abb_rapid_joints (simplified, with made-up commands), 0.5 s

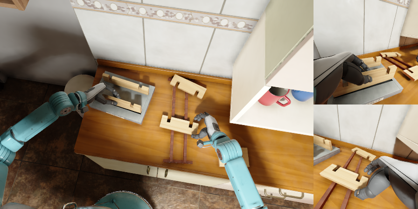R joints 31 64 -34 104 66 -44 44, 513 -302 50, 5 50 -87, 99 -11 0, 62, tips 16 9 124, 21 85 125, 4 87 125. L joints 52 33 -52 94 58 -43 51, 562 45 88, -4 -69 -72, -99 13 -7, 8, tips 14 -37 125, 22 -60 126, 2 -60 128. Torso joints 346. Base. Camera 202 -178 1044, 36 5 -93, 16 -99 1
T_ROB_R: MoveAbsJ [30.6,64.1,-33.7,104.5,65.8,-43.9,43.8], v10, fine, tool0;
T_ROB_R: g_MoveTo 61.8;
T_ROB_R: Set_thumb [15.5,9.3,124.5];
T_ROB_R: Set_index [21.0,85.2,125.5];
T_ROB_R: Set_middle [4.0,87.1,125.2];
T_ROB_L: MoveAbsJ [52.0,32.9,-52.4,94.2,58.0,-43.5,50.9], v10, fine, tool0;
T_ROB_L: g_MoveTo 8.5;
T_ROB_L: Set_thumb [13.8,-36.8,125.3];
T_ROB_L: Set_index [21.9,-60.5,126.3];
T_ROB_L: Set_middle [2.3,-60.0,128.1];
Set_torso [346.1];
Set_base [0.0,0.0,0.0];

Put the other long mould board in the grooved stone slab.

T_ROB_R: MoveAbsJ [29.6,62.3,-34.8,101.4,66.5,-41.6,40.0], v50, fine, tool0;
T_ROB_R: g_MoveTo 63.6;
T_ROB_R: Set_thumb [15.5,7.4,124.5];
T_ROB_R: Set_index [21.0,86.2,125.5];
T_ROB_R: Set_middle [4.0,86.1,125.2];
T_ROB_L: MoveAbsJ [51.8,32.5,-53.2,92.1,59.8,-42.5,47.9], v30, fine, tool0;
T_ROB_L: g_MoveTo 0.0;
T_ROB_L: Set_thumb [13.9,-45.5,122.9];
T_ROB_L: Set_index [21.5,-57.5,124.9];
T_ROB_L: Set_middle [3.7,-55.9,125.5];
Set_base [0.0,-0.2,0.0];
